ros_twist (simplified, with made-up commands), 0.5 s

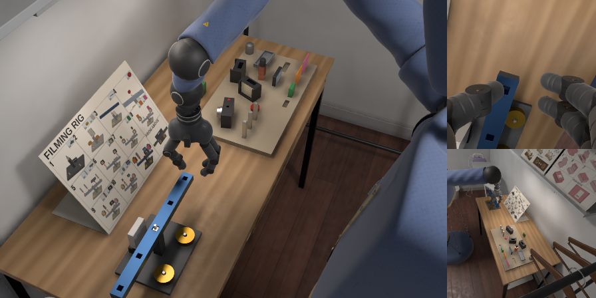R 629 -23 166, -1 -2 -100, -85 -53 1, 40, tips 0 -32 176, 15 31 178, -15 31 178. Base. Camera 21 589 1156, 43 -52 -73, -77 -64 0

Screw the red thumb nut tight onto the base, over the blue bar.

twist: {linear: {x: 0.053, y: -0.236, z: -0.018}, angular: {x: 0.02, y: -0.01, z: 0.37}}
gripper: {position: 0.041}
thumb: {thumb_x: 0.000, thumb_y: 0.000, thumb_z: 0.000}
index: {index_x: 0.000, index_y: 0.000, index_z: 0.000}
middle: {middle_x: 0.000, middle_y: 0.000, middle_z: 0.000}
cmd_vel: {linear: {x: 0.000, y: 0.000}, angular: {z: 0.000}}
